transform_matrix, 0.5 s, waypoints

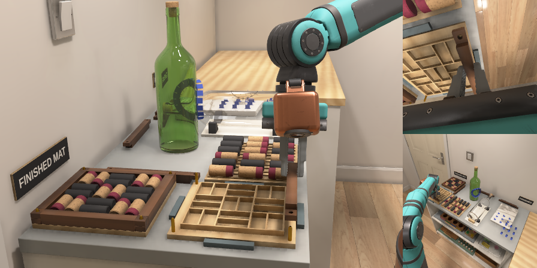R 501 624 73, -5 25 -97, -98 -20 0, 17. Camera 338 1398 405, 38 -87 -32, -92 -39 -3
matrix: 0.194 -0.980 -0.048 0.501 -0.948 -0.200 0.249 0.624 -0.253 -0.003 -0.967 0.073; gripper: 0.017

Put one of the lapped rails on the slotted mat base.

matrix: 0.195 -0.979 -0.056 0.502 -0.946 -0.203 0.252 0.626 -0.258 0.004 -0.966 0.072; gripper: 0.000
